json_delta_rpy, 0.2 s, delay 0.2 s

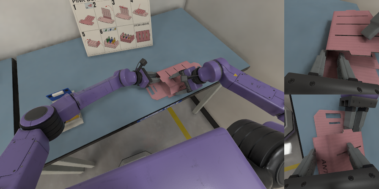R 406 -306 55, 40 38 -83, 88 10 47, 74. L 506 -249 20, 10 -87 -49, -99 -11 -1, 31. Base. Head -20 60. Camera 107 -21 616, 47 -17 -87, -34 -94 0

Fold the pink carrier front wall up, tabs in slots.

{"right": {"position": {"x": 0.4, "y": -0.5, "z": -0.6}, "rotation": {"roll": -0.1, "pitch": -0.2, "yaw": 0.0}, "grip": 0.69}, "left": {"position": {"x": 0.6, "y": 0.7, "z": -0.2}, "rotation": {"roll": 0.2, "pitch": 0.1, "yaw": -0.1}, "grip": 0.31}}
